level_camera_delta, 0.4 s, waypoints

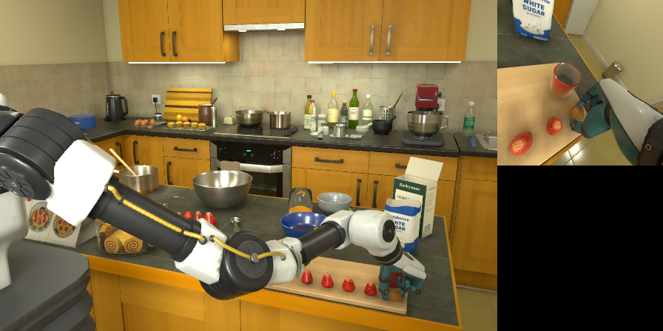R 326 531 869, -6 99 16, 95 0 31, 16, tips 15 24 124, 15 67 125, 6 43 72, -10 40 64, -21 39 58. Base. Camera 557, 0 25 97, 100 1 0

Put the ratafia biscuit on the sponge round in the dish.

R494460501500500500485t500508498i501493499m500500496r500500497l501501497 B500500500
